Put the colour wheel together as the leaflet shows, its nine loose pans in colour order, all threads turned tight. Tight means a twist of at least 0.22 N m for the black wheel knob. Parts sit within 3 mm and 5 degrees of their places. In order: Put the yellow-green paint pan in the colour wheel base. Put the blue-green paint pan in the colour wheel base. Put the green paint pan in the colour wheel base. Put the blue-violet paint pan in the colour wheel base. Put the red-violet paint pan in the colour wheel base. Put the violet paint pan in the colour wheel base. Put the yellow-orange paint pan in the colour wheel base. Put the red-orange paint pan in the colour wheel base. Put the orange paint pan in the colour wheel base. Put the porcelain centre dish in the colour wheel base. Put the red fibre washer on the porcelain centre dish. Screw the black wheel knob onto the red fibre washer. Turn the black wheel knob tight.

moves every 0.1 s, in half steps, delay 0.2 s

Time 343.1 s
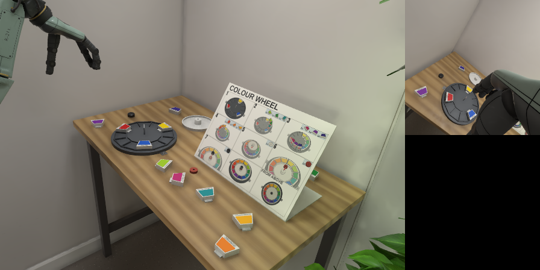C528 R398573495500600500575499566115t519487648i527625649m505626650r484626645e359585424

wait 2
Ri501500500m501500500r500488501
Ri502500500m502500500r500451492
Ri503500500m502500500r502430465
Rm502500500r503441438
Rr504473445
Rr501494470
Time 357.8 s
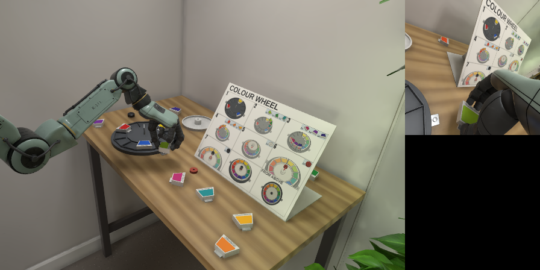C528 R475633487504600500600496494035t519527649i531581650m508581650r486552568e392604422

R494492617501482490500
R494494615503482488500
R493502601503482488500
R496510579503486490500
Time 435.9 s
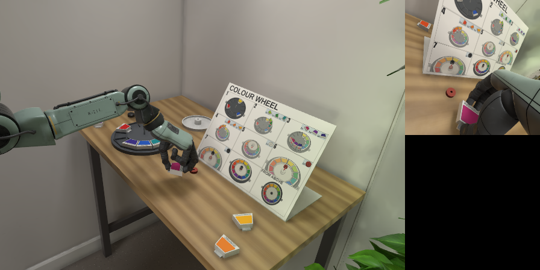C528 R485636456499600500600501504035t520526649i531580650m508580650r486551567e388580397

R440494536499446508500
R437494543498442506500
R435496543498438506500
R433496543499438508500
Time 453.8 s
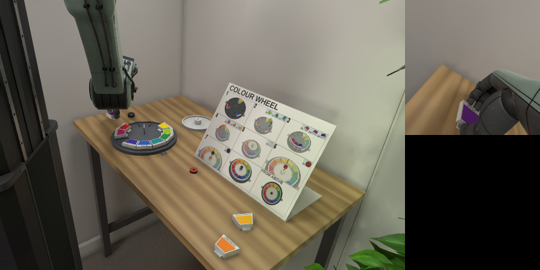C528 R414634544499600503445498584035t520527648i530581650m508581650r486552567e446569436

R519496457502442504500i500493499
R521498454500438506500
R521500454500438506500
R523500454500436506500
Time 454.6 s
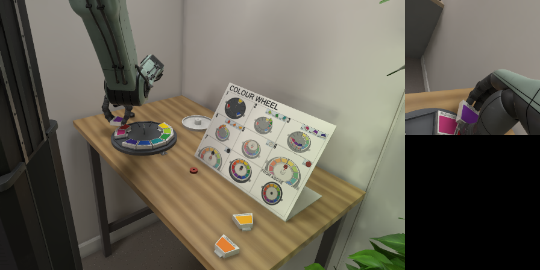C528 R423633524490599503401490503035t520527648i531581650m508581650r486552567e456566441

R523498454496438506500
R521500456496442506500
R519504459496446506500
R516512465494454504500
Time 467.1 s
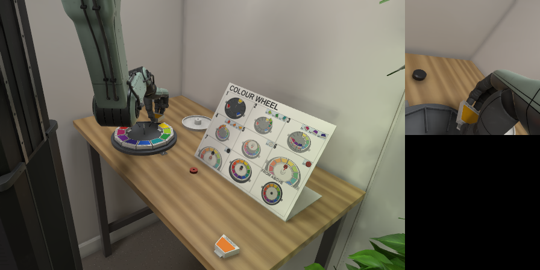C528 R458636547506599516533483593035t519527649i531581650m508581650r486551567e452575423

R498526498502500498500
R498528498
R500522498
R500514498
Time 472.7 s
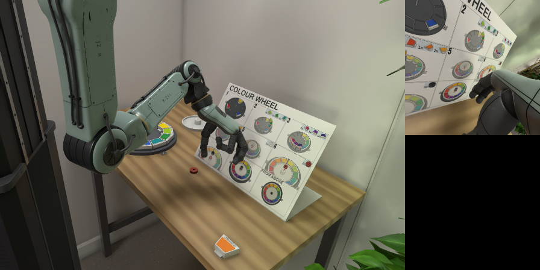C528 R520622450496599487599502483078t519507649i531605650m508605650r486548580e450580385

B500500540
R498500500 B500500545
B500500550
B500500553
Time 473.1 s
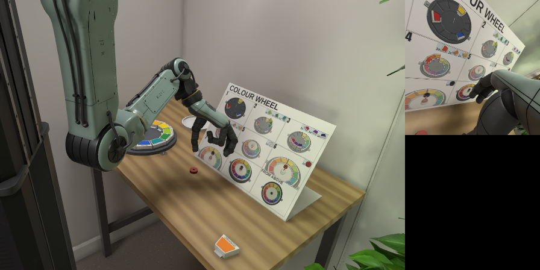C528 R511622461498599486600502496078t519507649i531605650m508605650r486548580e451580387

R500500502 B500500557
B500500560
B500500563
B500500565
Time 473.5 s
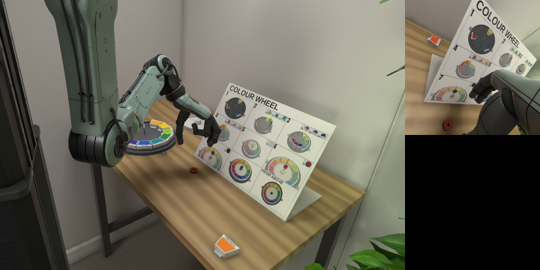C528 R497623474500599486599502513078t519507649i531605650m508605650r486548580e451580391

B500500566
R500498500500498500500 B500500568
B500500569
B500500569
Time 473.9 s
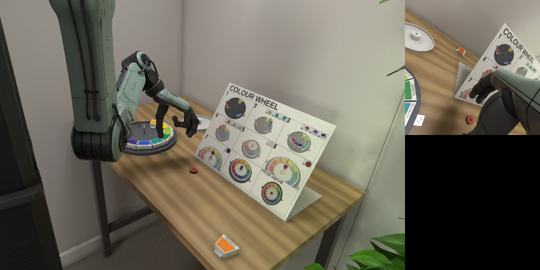C528 R481622484503599486595502531078t519507649i531605650m508605650r486548580e450580393

B500500569
B500500568
B500500568
B500500566
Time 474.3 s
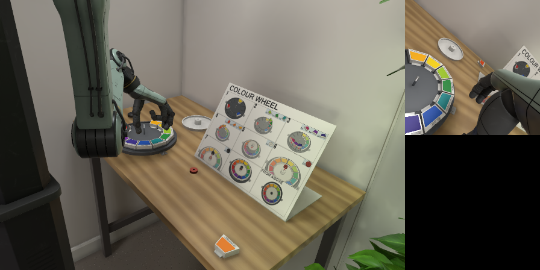C528 R457622493506599487585502553078t519507649i531605650m508605650r486548580e448580397

B500500563
B500500561
B500500558
B500500555
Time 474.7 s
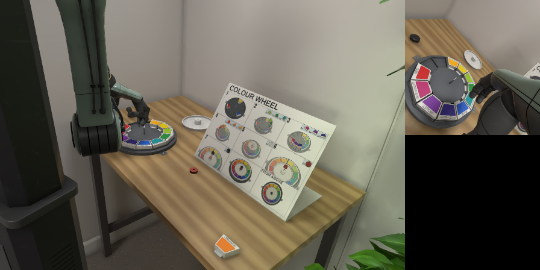C528 R436622495508599489573502569078t519507649i531605650m508605650r486548580e446580400

B500500551
B500500547
B500500543
B500500538
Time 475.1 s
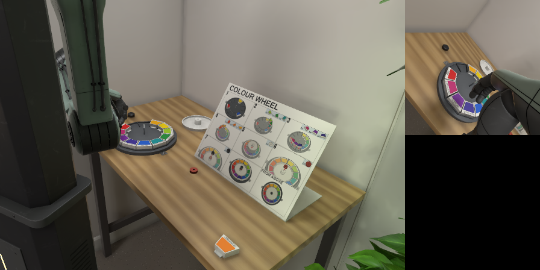C528 R419622494510599490561502579078t519507649i531605650m508605650r486548580e444580402

B500500532
R502500500 B500500527
B500500523
R502500500500502500500 B500500517
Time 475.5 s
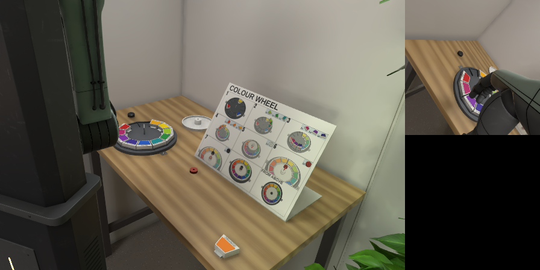C528 R409622492511599491553502585078t519507649i531605650m508605650r486548580e443580403

B500500511
hold
B506500501
B518500500
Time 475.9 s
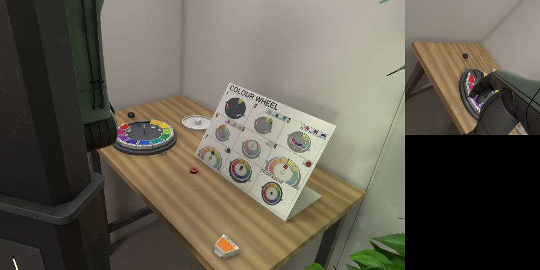C528 R404622491511599492550502587078t519507649i531605650m508605650r486548580e442580403

B531500500
B539500500
B537500500
B528500500
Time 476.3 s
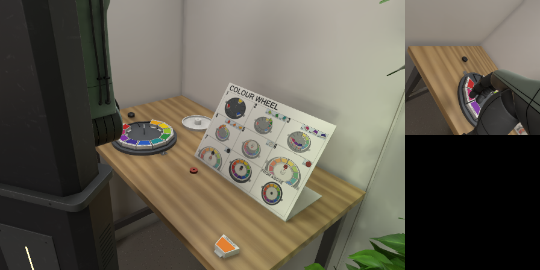C528 R406622499511599492550501587078t519507649i531605650m508605650r486548580e444580410

B514500500
hold
hold
hold
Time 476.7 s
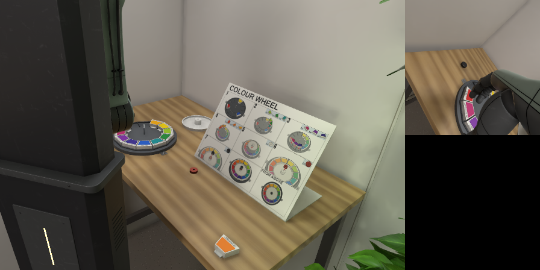C528 R409623511511599491550502587078t519507649i531605650m508605650r486548580e446580422

hold
hold
hold
hold
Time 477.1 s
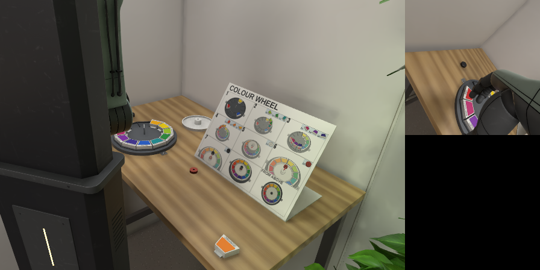C528 R409623510511599492550502587078t519507649i531605650m508605650r486548580e446580422

R530500506500510500500
R562504520500520500500
R580506528500526502500
R590506528502528500500
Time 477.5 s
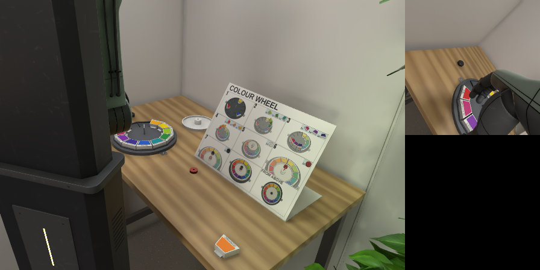C528 R413622511511599491554502584078t519507649i531605650m508605650r486548580e446580422

R600506527502532500500
R608508528502534500500
R613508532504536500500
R617508534504536498500
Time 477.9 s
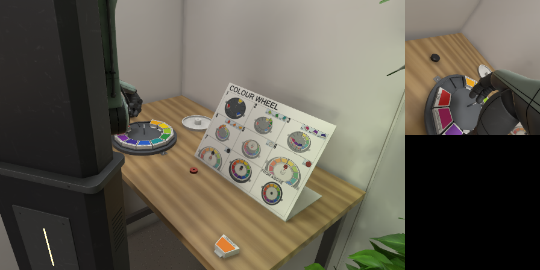C528 R437624518506599489574503567078t519507649i531605650m508605650r486548580e445580421

R619508534504536498500
R616508530504536498500
R616508528504536496500
R616508530504536496500
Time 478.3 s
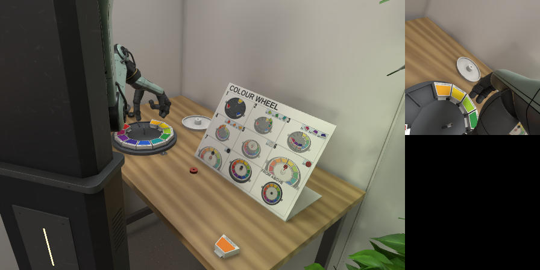C528 R459626524503599490588503548078t519507649i531605650m508605650r486548580e443580426

R616508530502536496500
R616508530502536496500
R618508530504536496500
R618510530504536498500
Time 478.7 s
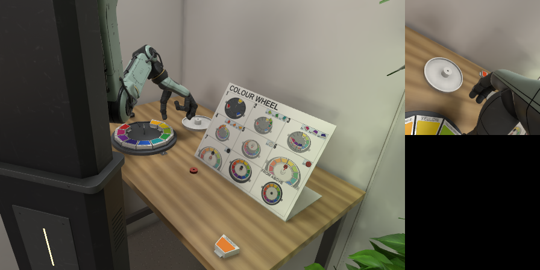C528 R485628530501600490597502522078t519507649i531605650m508605650r486548580e444580438

R618510526504536498500
R618508522504538496500
R619508514504540496500
R619508508504540496500
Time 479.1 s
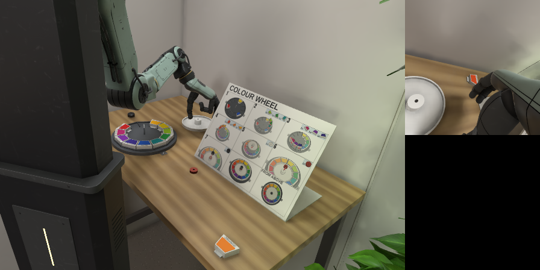C528 R510630536498600493600501495078t519507649i531605650m508605650r486548580e452576454

R618508500506540496500
R616508492506540496500
R599512485506534494500
R579516486506528494500
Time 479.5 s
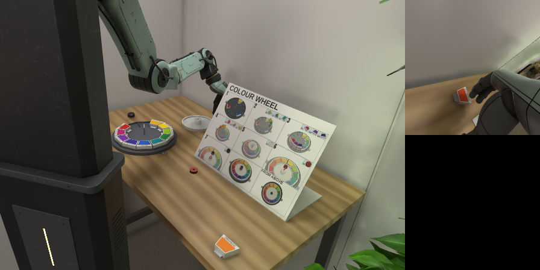C528 R539633537498600496592500461078t519507649i531605650m508605650r486548580e469566472

R551522490504520496500
R528522494502510498500
R510516497502504498500
R502504500
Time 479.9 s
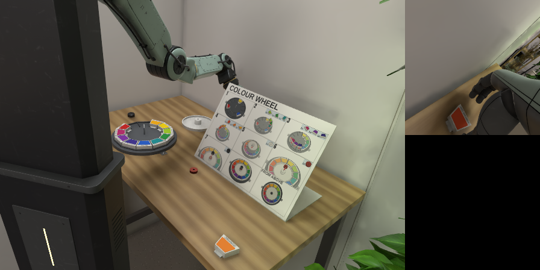C528 R552637534500600499585500448078t519507649i531605650m508605650r486548580e477559478

hold
hold
R500514504
R500528506
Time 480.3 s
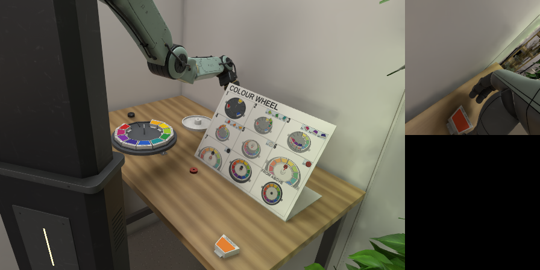C528 R552638534501600500585499447078t519507649i531605650m508605650r486548580e477559478

R500534504
R500534502500502500500
R500526500
R500514500
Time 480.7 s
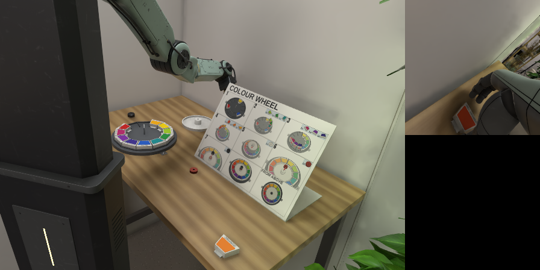C528 R552645535501600500585499447078t519507649i531605650m508605650r486548580e480556482

R500506500
R500502500
hold
hold
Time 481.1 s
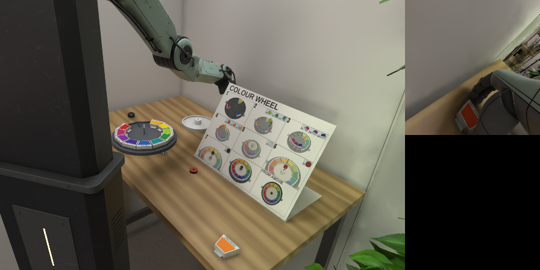C528 R552647535501600500585499447078t519507649i531605650m508605650r486548580e481554483

Rt500502500i500498500m500498500
Rt500505500i500494500m500495500
Rt500509500i500491500m500492500
Rt500511500i500490500m500490500
Rt500511500i500490500m500489500
Rt500510500i500489500m500489500
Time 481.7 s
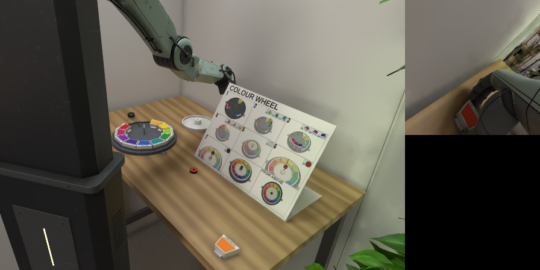C528 R552647535501600500585499447061t519516649i531596650m508597650r486548580e481554483

Rt500509500i500489500m500489500
Rt500509500i500489500m500489500
Rt501500500i499500500m500500499
Rt501504499i499499499m500501499r500500498
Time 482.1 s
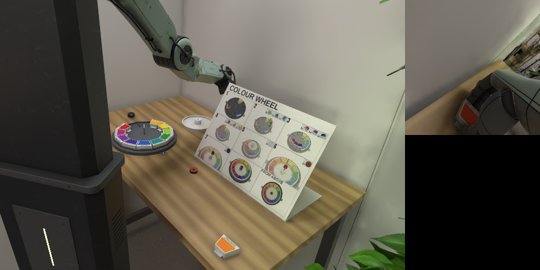C528 R552647535501600500584499447038t519526649i531584650m508582650r486548580e481554483

Rt502510497i499496498m500499498r500500496
Rt501512497
R500498500t501513498i499491499m500493499r500500496
R500492500i499490499r500500497
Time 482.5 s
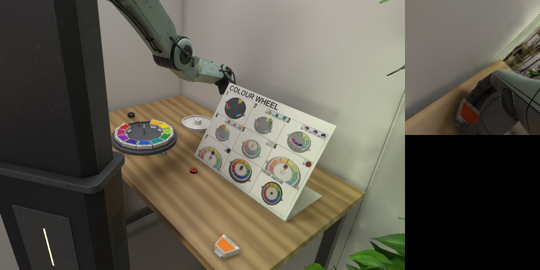C528 R552647535501600500584499447036t520528648i531585650m508583649r486548576e481554483

R500486500r500500497
R500480500t501514497m500493498r500501497
R498472500m500494498r500501497
R498466500
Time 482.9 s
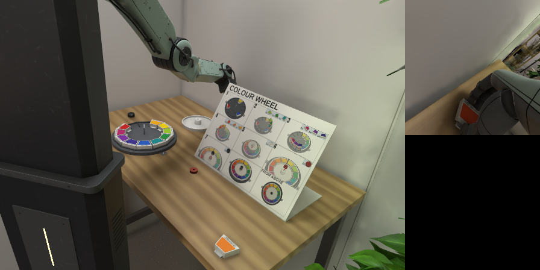C528 R552645535501600500584499447035t519528649i531583650m508581649r486548573e480555482

R500468500r500501497
R500482498
hold
Rr500502499
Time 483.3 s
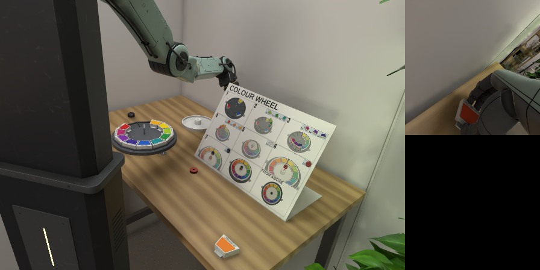C528 R552638535501600500585499447035t519528648i531583650m508581649r486550569e478558479

hold
R498496502500498500500
R484486503498488500500
R468476506498478498500
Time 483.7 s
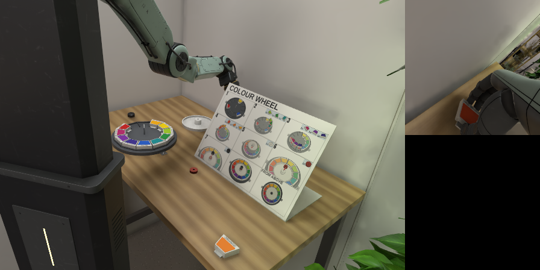C528 R552638535501600500585499447035t519528648i531583650m508581649r486552568e478558479

R450480508498466498500
R435488511498454498500
R423494512498446498500
R415496514498440498500
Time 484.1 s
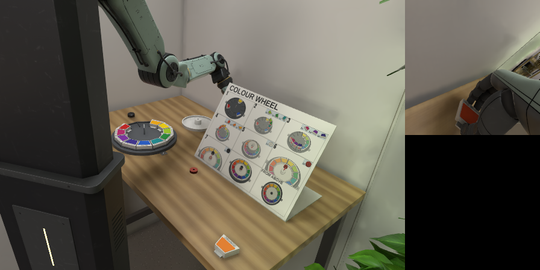C528 R544634537502600498594498465035t519528648i531583650m508581649r486552568e471565473

R413498512498438498500
R411498510500436498500
R410498508500436500500
R410496504502438500500
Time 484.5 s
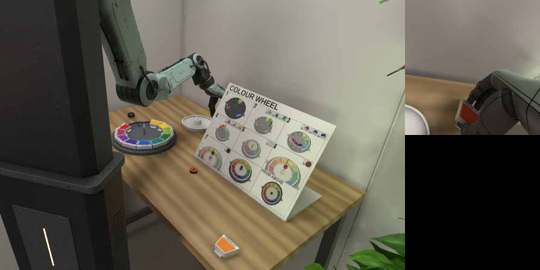C528 R526633540505600498599496510035t519528648i531583650m508581649r486552568e458574458

R410496504502438498500
R410498502502436498500
R410498502504436500500
R410498502504436500500
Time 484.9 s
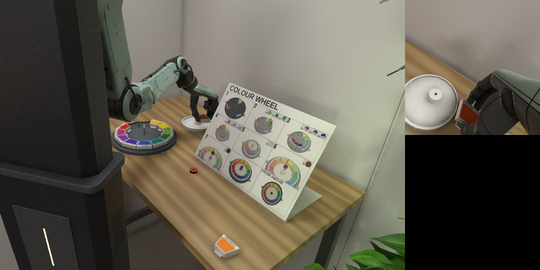C528 R506632541507600500584494554035t519528648i531583650m508581649r486552568e449579442

R410498502504436500500
R410498502504436502500
R412498502504436502500
R412498502504438502500
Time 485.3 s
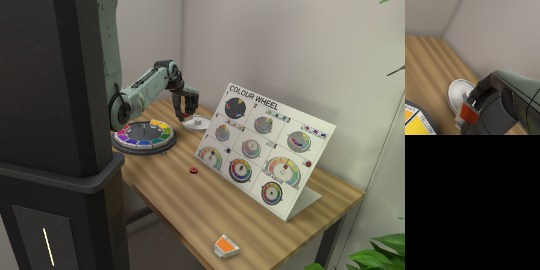C528 R486632541508600506548491587035t519528648i531583650m508581649r486552568e444580429

R412500500504438504500
R412498502504436504500
R412500502504436504500
R412502502504438504500
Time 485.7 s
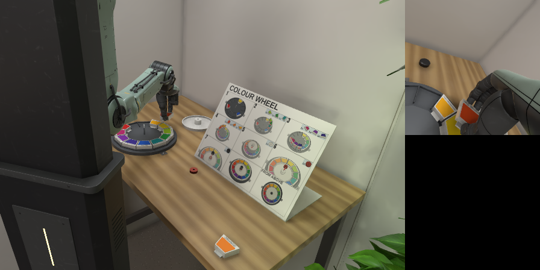C528 R464631542503599511497489599035t519528648i531583650m508581649r486552568e442580424

R414502504504438506500
R416504504504438506500
R424510503502444506500t503514497m499493498r500500499
R434516503502452506500
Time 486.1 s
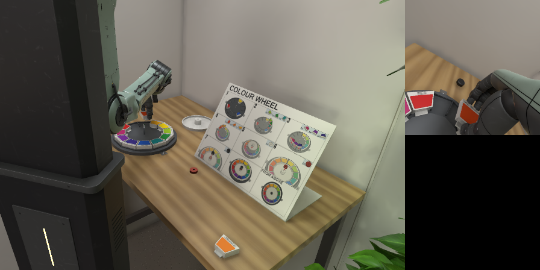C528 R448632542497599514458486589035t519528648i531583650m508581649r486552568e443580426

R454522503500466504500
R474526502500480502500
R490518501
hold
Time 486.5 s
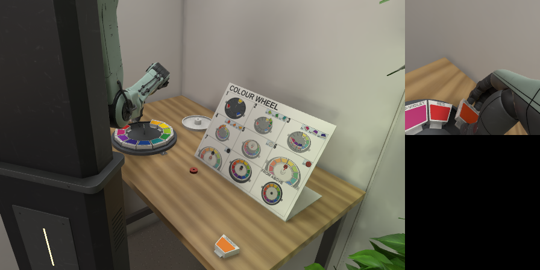C528 R434636543491599513431484571035t520527648i531583650m508581649r486552567e445580433

hold
R500508502500498504500
R500518502500494506500t501514497m500494498
R500522502
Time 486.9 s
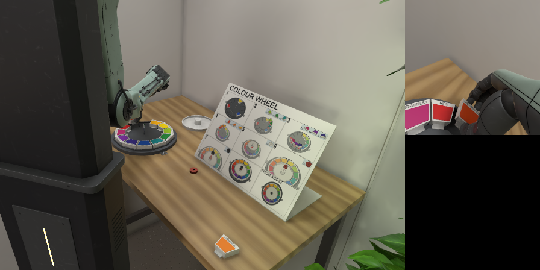C528 R434637543490599513431483570035t520527648i531583650m508581649r486552567e445580434

R500520500
R502512498
R504508496
R504504494498500498500
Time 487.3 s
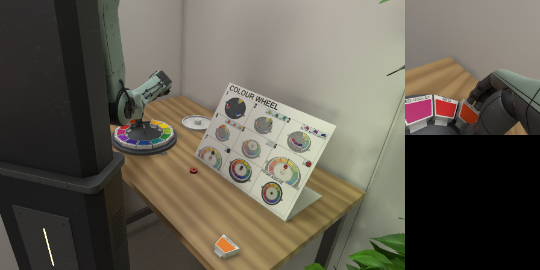C528 R434642543487598513430482569035t520527648i531583650m508581649r486552567e445580436

R504502494496500496500
R504504496494500494500
R502504498491500493500t501512498i500490498
R500506498487500491500
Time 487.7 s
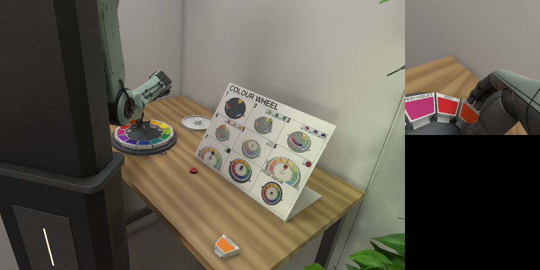C528 R435642542489599511429484569035t519529648i531584650m508582649r486552567e445580436

R500506500487500489500
R498506502489500491500
R496506504489500493500
hold
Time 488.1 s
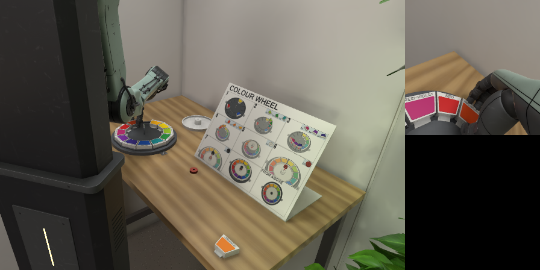C528 R435643542496600502429496570035t519528648i532583650m508582649r486552567e446579439

R500504500
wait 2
Rt501507499i499496499m500496499
R500502500t501500500i500499500m500499500
Rt500499500i500501500m500501500
